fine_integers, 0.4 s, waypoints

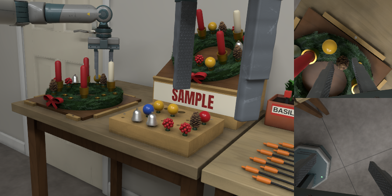R 457 -392 269, 0 0 -100, 0 -100 0, 128. L 573 565 94, 0 -1 -100, 97 -24 0, 44. Base. Camera 244 -697 358, 38 89 -26, 92 -38 4
45655,-39221,26908,-31411,1,39,12800,57341,56473,9385,24742,19308,-73,4431,0,0,0

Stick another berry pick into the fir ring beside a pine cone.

45637,-39256,26901,-31399,0,32,12800,57645,51842,20257,24646,19512,30,4431,-4,11,-4
